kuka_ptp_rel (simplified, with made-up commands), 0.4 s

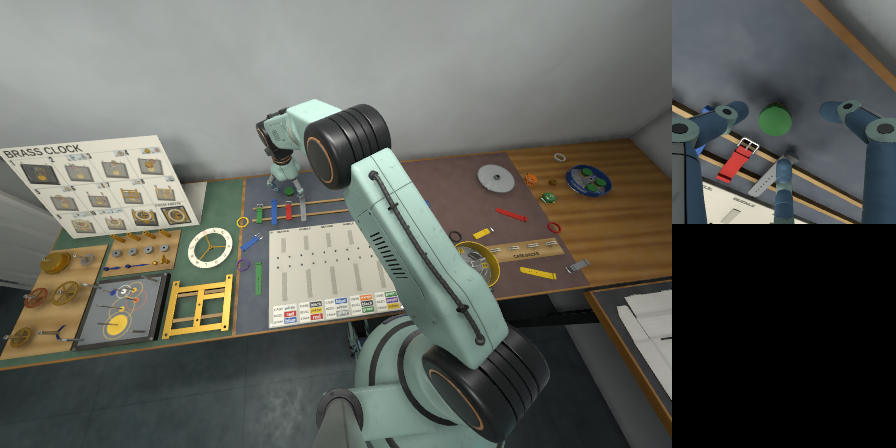R joints -29 56 64 -5 53 114, 547 317 836, 1 0 -100, 13 -99 0, 76, tips 0 -46 147, 40 23 146, -40 23 147. Torso joints 280. Base. Head -6 63. Camera 35 203 1510, 45 -5 -89, -11 -99 0

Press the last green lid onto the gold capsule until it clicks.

PTP_REL {A1 2.24, A2 -1.79, A3 3.30, A4 0.25, A5 -1.65, A6 -2.27}
